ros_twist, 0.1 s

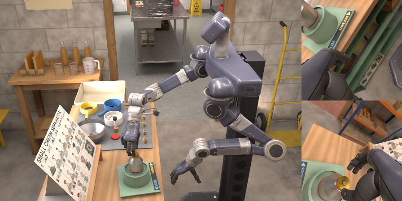R 451 200 196, 0 0 -100, 30 95 0, 42, tips 15 18 125, 24 75 126, 6 75 125, -10 40 66, -21 39 60. L 203 255 50, -22 7 -97, -89 39 23, 96, tips 15 12 123, 21 -106 124, 4 -106 125, -13 -107 121, -28 -104 102. Base. Camera 380 1322 1093, -1 -87 -49, -100 2 -2

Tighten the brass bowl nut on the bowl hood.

right_twist: {linear: {x: -0.003, y: -0.003, z: -0.056}, angular: {x: 0.00, y: 0.00, z: 0.00}}
right_gripper: {position: 0.042}
right_thumb: {thumb_x: 0.000, thumb_y: 0.000, thumb_z: 0.000}
right_index: {index_x: 0.000, index_y: 0.000, index_z: 0.000}
right_middle: {middle_x: 0.000, middle_y: 0.000, middle_z: 0.000}
right_ring: {ring_x: 0.000, ring_y: 0.000, ring_z: 0.000}
right_little: {little_x: 0.000, little_y: 0.000, little_z: 0.000}
left_twist: {linear: {x: 0.000, y: 0.000, z: 0.000}, angular: {x: 0.00, y: 0.00, z: 0.00}}
left_gripper: {position: 0.096}
left_thumb: {thumb_x: 0.000, thumb_y: 0.000, thumb_z: 0.000}
left_index: {index_x: 0.000, index_y: 0.000, index_z: 0.000}
left_middle: {middle_x: 0.000, middle_y: 0.000, middle_z: 0.000}
left_ring: {ring_x: 0.000, ring_y: 0.000, ring_z: 0.000}
left_little: {little_x: 0.000, little_y: 0.000, little_z: 0.000}
cmd_vel: {linear: {x: 0.000, y: 0.000}, angular: {z: 0.00}}
